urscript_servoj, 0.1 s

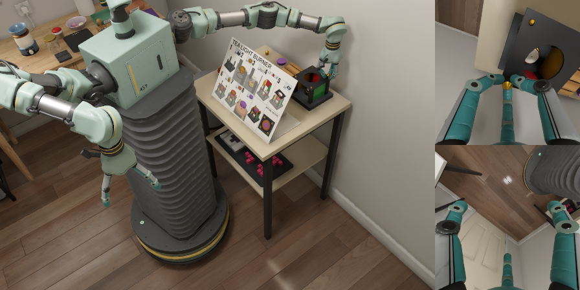R joints -17 137 15 116 -72 78 99, 389 -345 392, 0 0 -100, 0 100 0, 142, tips 0 -82 147, 71 41 147, -71 41 147. L joints 67 65 -71 44 -124 97 163, 457 666 128, 0 0 -100, -82 -57 0, 14, tips 0 14 147, 13 -7 146, -14 -8 147. Torso joints 449. Base. Camera 1050 -594 1235, -49 45 -75, 75 65 -10
servoj([-0.2998, 2.3920, 0.2587, 2.0195, -1.2646, 1.3530, 1.7227]) # right
rq_move(0) # right
set_thumb([0.000, -0.082, 0.147]) # right
set_index([0.071, 0.041, 0.147]) # right
set_middle([-0.071, 0.041, 0.147]) # right
servoj([1.1637, 1.1353, -1.2475, 0.7743, -2.1639, 1.6919, 2.8534]) # left
rq_move(230) # left
set_thumb([0.000, 0.014, 0.147]) # left
set_index([0.013, -0.007, 0.146]) # left
set_middle([-0.014, -0.008, 0.147]) # left
set_torso([0.449])
set_base([0.000, 0.000, 0.0000])

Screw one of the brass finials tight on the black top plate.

servoj([1.1746, 1.1441, -1.2739, 0.7933, -2.1486, 1.6791, 2.5756]) # left
rq_move(255) # left
set_thumb([0.000, 0.004, 0.142]) # left
set_index([0.002, -0.002, 0.140]) # left
set_middle([-0.001, 0.000, 0.139]) # left
set_base([0.000, 0.000, 0.0003])
